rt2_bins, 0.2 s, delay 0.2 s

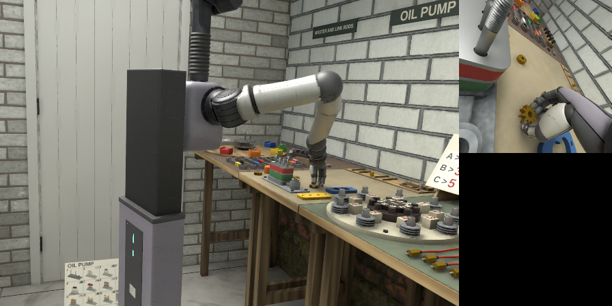R 503 -140 864, 0 0 -100, 89 46 0, 26, tips 13 21 104, 18 60 105, 3 61 104, -11 58 102. Base. Camera -648 -1105 1203, 60 79 -16, 80 -60 6

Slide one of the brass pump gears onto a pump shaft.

0 127 130 149 128 128 128 225 128 129 128 128 126 128 128 127 128 128 128 128 128 128 128
